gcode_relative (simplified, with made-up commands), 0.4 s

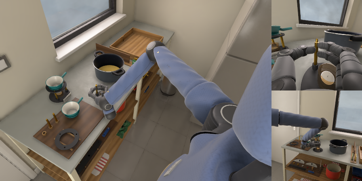R 861 -379 953, 91 -42 1, -42 -91 -1, 4, tips 0 -15 158, 15 11 160, -15 12 160. Base. Camera 178 181 1825, 36 -59 -72, -80 -59 8

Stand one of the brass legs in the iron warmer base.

G91 G1 X-0.4 Y-0.3 Z-12.2 A0.0 B0.0 C0.0 S0.0
